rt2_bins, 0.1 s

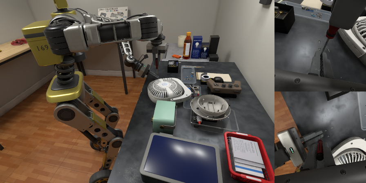R 477 30 870, 1 0 -100, 84 -54 1, 14. L 475 34 765, 73 -42 -53, -50 -87 0, 4. Base. Camera 184 -796 1271, 15 81 -57, 97 -24 -8

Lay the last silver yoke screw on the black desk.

0 128 128 140 128 128 128 254 128 128 128 128 128 128 254 128 128 128
